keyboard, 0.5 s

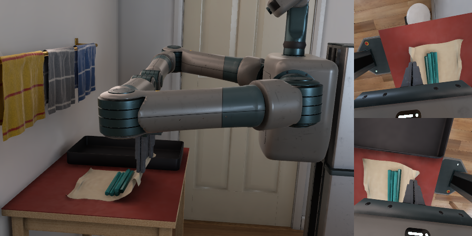R -82 444 1329, 0 100 0, 99 0 -11, 2. L -98 444 1183, -1 100 0, -99 -1 11, 2. Base. Camera 539, 1 23 97, 100 -3 0

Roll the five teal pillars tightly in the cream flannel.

R> a17 r11 w1 L> a16 r11 w1 x1
